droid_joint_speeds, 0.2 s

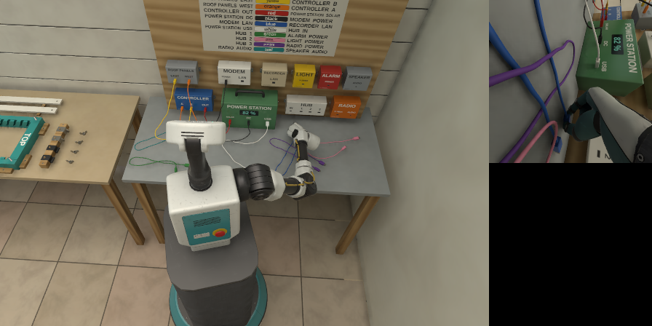R joints 16 42 69 71 -33 -99, 561 -556 835, 61 -49 -63, 64 76 3, 1, tips 14 36 124, 18 60 126, 7 43 65, -9 41 57, -21 41 52. Torso joints 372. Base. Camera -564 -7 2168, 59 -14 -80, -21 -98 1

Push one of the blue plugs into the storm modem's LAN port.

[0.05, 0.06, 0.03, -0.03, -0.07, 0.09, 1.00, 0.002, -0.013, 0.005, -0.007, 0.012, 0.007, 0.000, 0.005, -0.007, -0.005, 0.004, -0.002, -0.002, 0.005, -0.005, 0.000, 0.000, 0.000, 0.00]
